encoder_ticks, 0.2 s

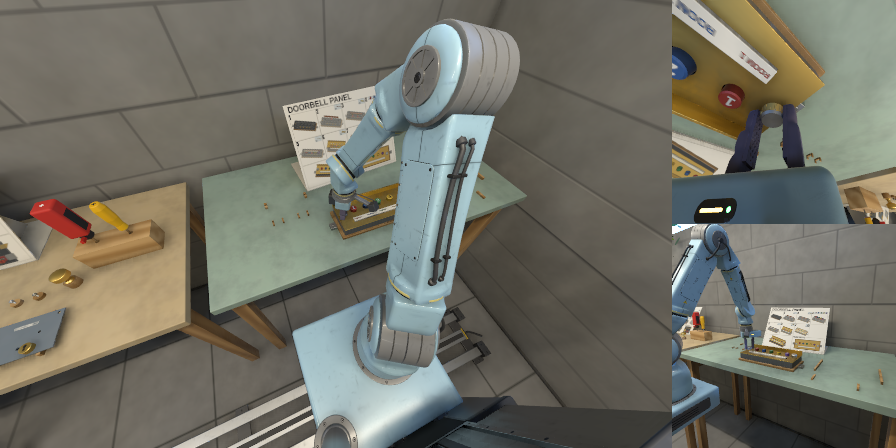R joints 31 22 30 130 -31 37 -50, 430 -38 63, 0 0 -100, -82 57 0, 24. Torso joints 475. Base. Camera 9 157 616, 57 -23 -79, -38 -93 0
2402,2303,2394,3524,1699,2473,1483,24,475,0,0,2048

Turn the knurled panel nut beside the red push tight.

2328,2293,2311,3516,1759,2467,1737,0,475,0,0,2048
